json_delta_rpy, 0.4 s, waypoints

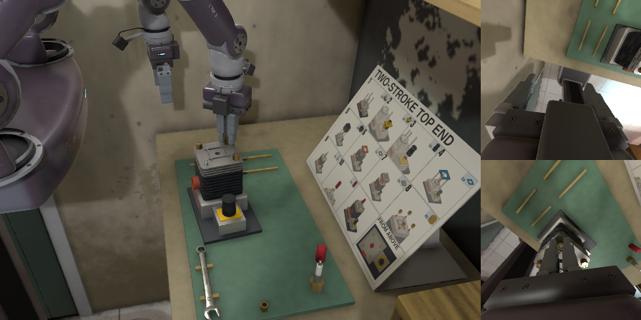R 430 91 173, -1 0 -100, 85 -53 -1, 12. L 301 267 220, 0 0 -100, 9 -100 0, 94. Base. Camera 291 -697 677, 17 80 -58, 98 -21 0

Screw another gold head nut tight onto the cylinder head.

{"right": {"position": {"x": -0.1, "y": -0.5, "z": 0.0}, "rotation": {"roll": -0.3, "pitch": -0.4, "yaw": -1.1}, "grip": 0.29}, "left": {"position": {"x": 0.1, "y": 0.0, "z": 0.0}, "rotation": {"roll": 0.1, "pitch": 0.0, "yaw": 0.0}}, "base": {"forward": -0.1, "left": -0.1, "turn_left": 0.0}}
